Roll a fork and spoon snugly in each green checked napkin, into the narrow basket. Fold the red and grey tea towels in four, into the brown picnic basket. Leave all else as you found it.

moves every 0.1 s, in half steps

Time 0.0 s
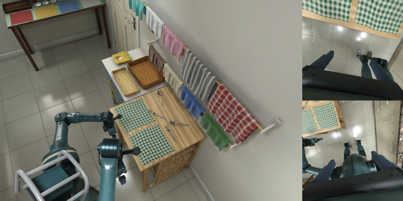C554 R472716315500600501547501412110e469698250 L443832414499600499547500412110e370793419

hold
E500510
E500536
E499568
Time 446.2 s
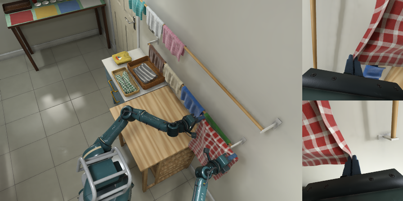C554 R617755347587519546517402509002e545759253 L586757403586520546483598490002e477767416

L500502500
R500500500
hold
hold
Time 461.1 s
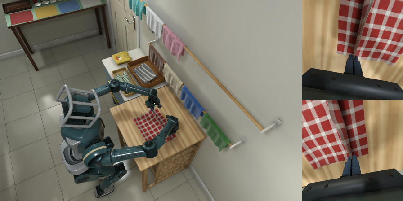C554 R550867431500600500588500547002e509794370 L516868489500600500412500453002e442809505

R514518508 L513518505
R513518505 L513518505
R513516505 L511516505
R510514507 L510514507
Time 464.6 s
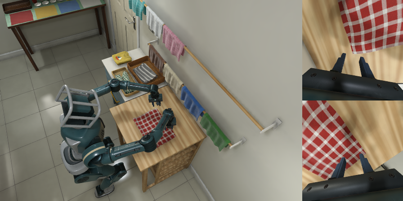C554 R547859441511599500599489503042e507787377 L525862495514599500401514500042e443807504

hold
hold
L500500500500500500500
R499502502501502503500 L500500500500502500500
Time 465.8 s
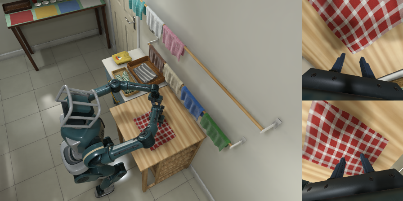C554 R522858449506600498593494463045e504780380 L524862495509600499408509539045e444806502

R409498535500528504500 L494502499503526503500
R413498535500530504500 L494502499503528503500
R422498534500530504500 L496502498503528503500
R432500536501530503500e480488537 L496504498503526503500
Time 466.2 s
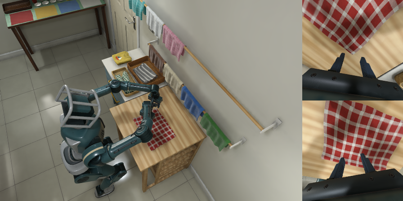C554 R506858455503600497584496446048e500777387 L523862495507600499416506554048e444806502

R440508540501530503500e478492543 L496510498503528503500
R446516540502528501500 L496516500501530503500
R449526543502528501500 L496524498499530502500
R451534544500530500500 L496528498499528502500
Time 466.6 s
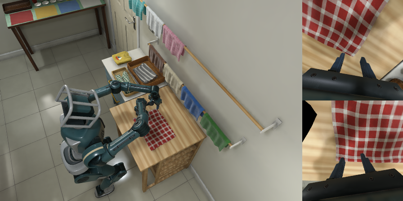C554 R494861463502600497571497430048e496776397 L522865494505600498430505571048e444808501

R453538543501530498500 L496532500499528502500
R460538537503528499500e476514546 L496530500501528503500
R470530529503530499500 L498524499501530503500
R481520518500528500500 L499518497499528502500
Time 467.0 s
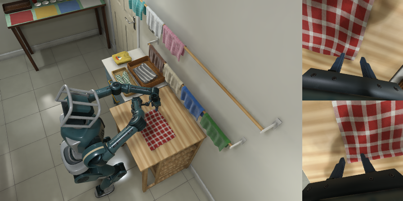C554 R485869472502600497551497414048e491780407 L521872494502600497449503586048e445811500

R492510509500518500500 L500508500499518502500
L500502500
hold
hold
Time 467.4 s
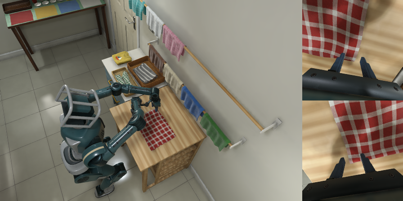C554 R485870472501600497547497412048e490781408 L521873494502600497453503588048e445812499

R499508502 L500506500
R499518502e506518502 L501514503
R498526504e507526503 L501520503
R500526504e507528503 L501522503
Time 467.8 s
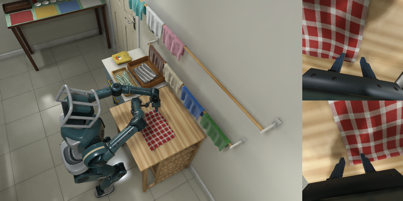C554 R485873473501600497547497412048e491784409 L521875494502600497453503588048e445813499

R499522502 L502520501
R500516500 L502514501
R500510500 L500510500
R500508500 L500510500
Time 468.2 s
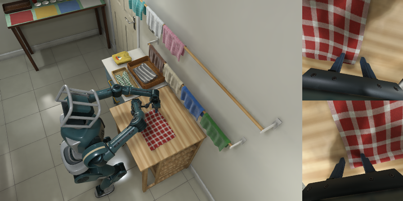C554 R484877473502600497547497412048e491787410 L521879495502600497453503588048e446815497

R500508500 L500510500
L500506500
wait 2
R500504500 L500504500
R500504500500500500496 L500504500500500500496
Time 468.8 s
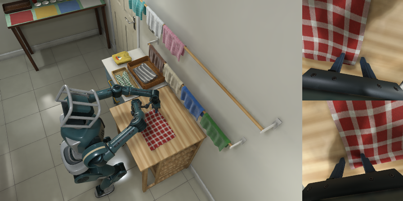C554 R485878473502600497547497412048e491788410 L521880495502600497453504588048e446816497

R501504498 L501504498
R502504496500500500495 L502504496500500500493
L502504496
R502504496500500500496 L502504496501500503496
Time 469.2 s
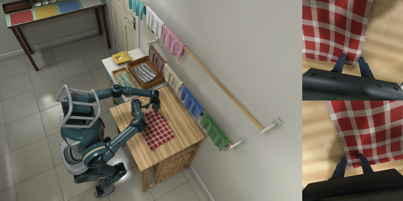C554 R485878473502600497547497412040e491788410 L522880494502600497453504588040e446816497

R502504494 L502504496
R502504494500500500494 L502504496500500500494
R502504494 L502504496
R502504494500500500497 L502504496500500500497
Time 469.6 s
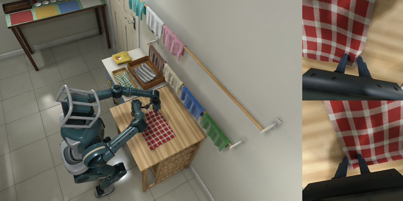C554 R485878472502600497547496412030e492787409 L522879493502600497453504588030e446816496

R504504495 L502504494
R504504495499500502495 L502504496500500500495
R505504493 L502504496
R503504493498500499495 L503504497499500502496
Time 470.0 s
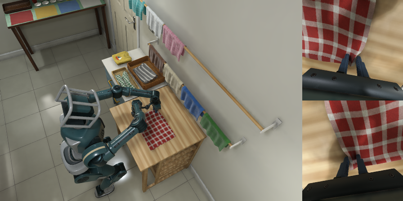C554 R486878471502600497547496412023e492787408 L523879492503600497453504588023e447816496

R502504494 L504504495497500501500
R502504494498500499496 L502504496498500499495
R502504494 L502504496
R503504493498500499494 L502504496500500500496
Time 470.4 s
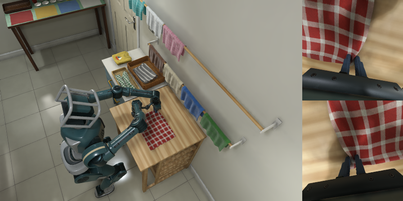C554 R486878470502600496547495412016e492787408 L523879492503600495453505588015e447816495

R503504493 L502504494
R503506493498500499496 L503506497498500499497
R504506495 L504504495
R505506493497500501497 L502504496498500499497
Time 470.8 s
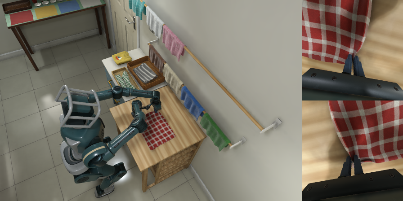C554 R486877470503600496547495412009e492786408 L524879491503600495453506588007e447816494

R503506493496500500500 L502504496
R503508493 L503506497500500500505
hold
L501504498500500500497
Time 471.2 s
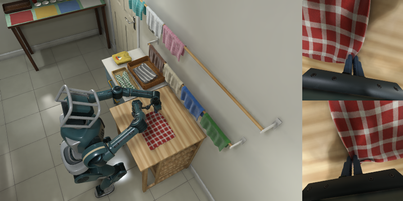C554 R487877469503600494547493412007e492786408 L524879490503600494453507588006e447816494

hold
L500506500498500499505
hold
L500506500499500502497
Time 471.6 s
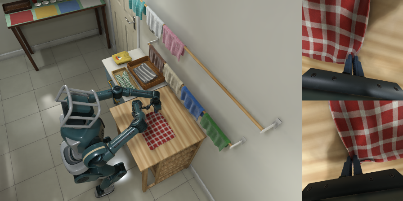C554 R487877469503600494547493412007e492786408 L524879490504600494453507588005e447816495

hold
L500506500500500500505
L500506500500500500500
hold
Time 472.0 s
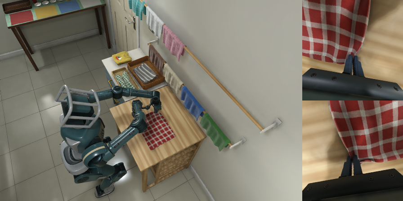C554 R487877469503600494547493412007e492786408 L524879490504600494453507588005e447816494

hold
R502508496500500500497 L500504500500500500497
R502508496500500500504
hold
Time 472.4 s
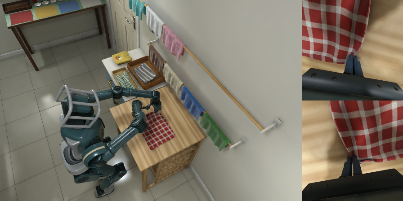C554 R487877469504600495547494412005e492786407 L524879490504600494453507588002e447816495

L502504501499500502504
R500508496497500501504 L502504501499500502497
hold
R502506496 L500502500
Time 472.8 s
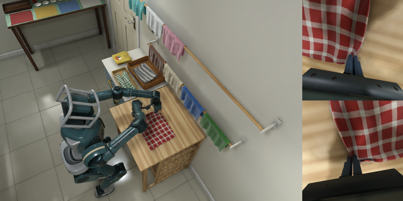C554 R487877469504600494547493412005e492786407 L524879490503600494453507588002e448816493

R502502494498500499500 L501500498498500499504
R502498494496500498500 L502496496
R503492493494500498504 L503488493497500497500e501490509
R504486491494500498500 L506480492495500496500e501484509
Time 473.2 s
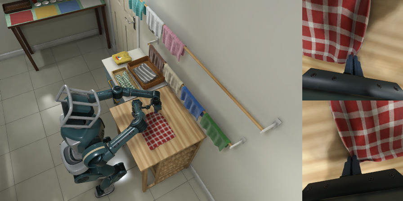C554 R487876468504600493547492412003e492785407 L524879489504600493453508588002e447815495

R505482489496500498504 L507474490494500498500
R505478489496500498500 L506474485494500498500
R507472488494500498500 L507470483
R507468488494500498500e494476493 L506468485496500498500
